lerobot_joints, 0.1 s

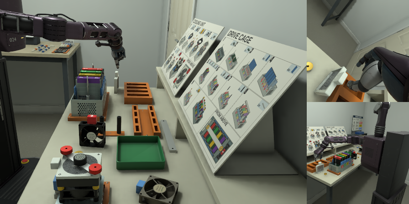R joints 85 -4 -92 55 110 -55 -57, 526 193 137, 17 4 -98, -25 97 0, 25, tips 12 13 104, 12 66 105, 6 37 62, -8 34 55, -18 33 50. Torso joints 649. Base. Camera 913 -1046 458, -14 92 -37, 98 18 6
{"j1.pos": 85.1, "j2.pos": -3.6, "j3.pos": -91.5, "j4.pos": 55.4, "j5.pos": 110.3, "j6.pos": -55.1, "j7.pos": -57.1, "grip.pos": 32, "thumb_x.pos": 12.2, "thumb_y.pos": 13.3, "thumb_z.pos": 104.0, "index_x.pos": 12.4, "index_y.pos": 65.6, "index_z.pos": 105.1, "middle_x.pos": 5.6, "middle_y.pos": 37.0, "middle_z.pos": 62.1, "ring_x.pos": -8.1, "ring_y.pos": 34.0, "ring_z.pos": 55.4, "little_x.pos": -17.7, "little_y.pos": 33.3, "little_z.pos": 49.5, "t1.pos": 649.3, "forward.pos": 0.0, "left.pos": 0.0, "turn_left.pos": 0.0}

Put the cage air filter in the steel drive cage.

{"j1.pos": 85.0, "j2.pos": -3.6, "j3.pos": -91.4, "j4.pos": 55.1, "j5.pos": 110.4, "j6.pos": -55.2, "j7.pos": -57.4, "grip.pos": 31, "thumb_x.pos": 12.3, "thumb_y.pos": 13.1, "thumb_z.pos": 104.0, "index_x.pos": 12.4, "index_y.pos": 66.0, "index_z.pos": 105.1, "middle_x.pos": 5.6, "middle_y.pos": 36.8, "middle_z.pos": 62.1, "ring_x.pos": -8.2, "ring_y.pos": 34.0, "ring_z.pos": 55.1, "little_x.pos": -17.9, "little_y.pos": 33.3, "little_z.pos": 49.3, "t1.pos": 649.3, "forward.pos": -13.8, "left.pos": 18.7, "turn_left.pos": -3.3}
